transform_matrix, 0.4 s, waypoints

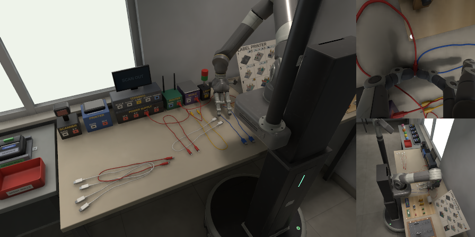R 429 49 11, -13 4 -99, -95 28 14, 5, tips 0 -16 158, 30 118 163, 0 12 160, -30 117 163. Base. Camera -501 703 816, 72 -30 -63, -40 -91 -2
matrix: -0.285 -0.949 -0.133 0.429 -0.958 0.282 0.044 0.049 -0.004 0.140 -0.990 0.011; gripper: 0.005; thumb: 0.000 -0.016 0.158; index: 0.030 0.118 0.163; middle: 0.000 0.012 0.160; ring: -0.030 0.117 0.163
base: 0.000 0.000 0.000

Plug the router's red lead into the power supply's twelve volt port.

matrix: -0.285 -0.949 -0.133 0.437 -0.958 0.282 0.043 0.043 -0.004 0.140 -0.990 0.013; gripper: 0.001; thumb: 0.000 -0.014 0.157; index: 0.030 0.108 0.170; middle: 0.000 0.008 0.158; ring: -0.030 0.108 0.170
